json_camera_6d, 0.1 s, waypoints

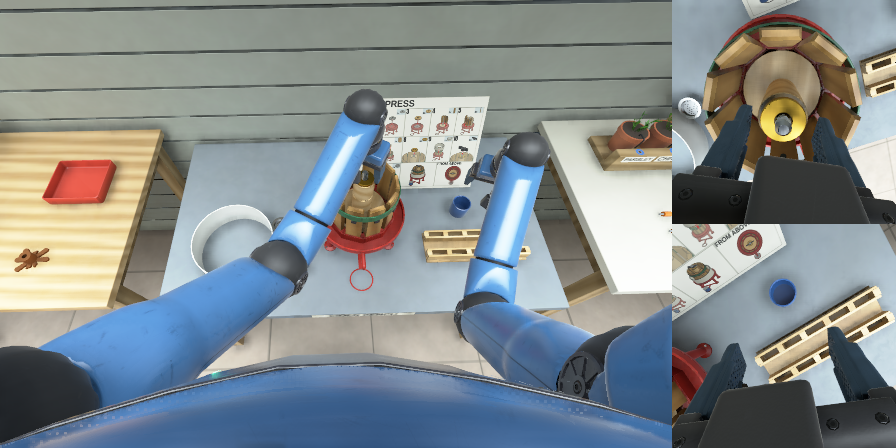R 383 -104 833, 13 14 98, 94 29 -16, 80. L 72 -129 798, 8 33 94, 88 42 -23, 59. Base. Camera 949, 0 -48 -88
{"right": {"position": [0.383, -0.104, 0.833], "rotation": [0.310, -0.946, 0.092, 0.942, 0.293, -0.161], "gripper": 0.080}, "left": {"position": [0.072, -0.129, 0.798], "rotation": [0.467, -0.847, 0.256, 0.880, 0.417, -0.226], "gripper": 0.059}, "base": [0.000, 0.000, 0.000]}

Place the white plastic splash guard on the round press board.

{"right": {"position": [0.383, -0.104, 0.832], "rotation": [0.304, -0.949, 0.086, 0.944, 0.288, -0.160], "gripper": 0.080}, "left": {"position": [0.046, -0.123, 0.772], "rotation": [0.470, -0.845, 0.254, 0.878, 0.419, -0.229], "gripper": 0.030}, "base": [0.000, 0.000, 0.001]}
